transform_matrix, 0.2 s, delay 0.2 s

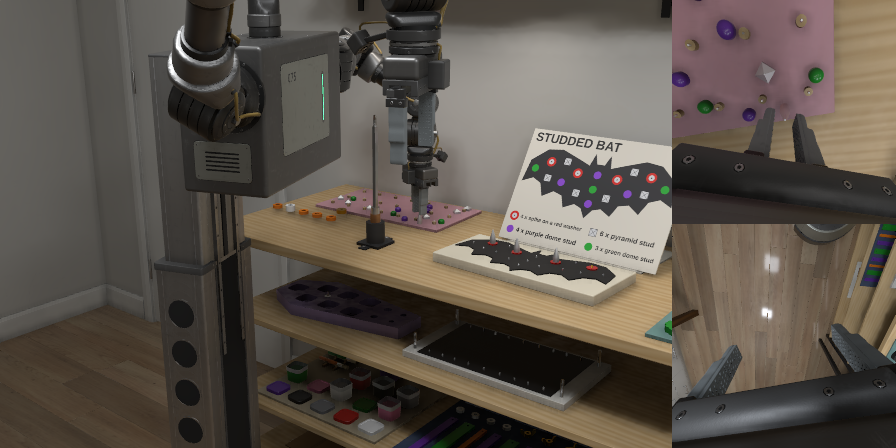R 477 -416 450, 0 0 -100, 0 100 0, 110. L 171 629 50, 0 0 -100, 75 -66 0, 23. Base. Camera 804 -1465 679, -37 88 -29, 92 38 -2
right matrix: -1.000 0.000 0.000 0.477 0.000 1.000 0.000 -0.416 0.000 0.000 -1.000 0.450; gripper: 0.110
left matrix: 0.662 0.749 0.002 0.171 0.749 -0.662 -0.001 0.629 0.000 0.002 -1.000 0.050; gripper: 0.023
base: 0.000 0.000 0.000

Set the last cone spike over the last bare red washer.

right matrix: -1.000 0.001 0.000 0.477 0.001 1.000 0.000 -0.416 0.000 0.000 -1.000 0.450
left matrix: 0.663 0.749 0.003 0.171 0.749 -0.663 -0.001 0.629 0.001 0.003 -1.000 0.026
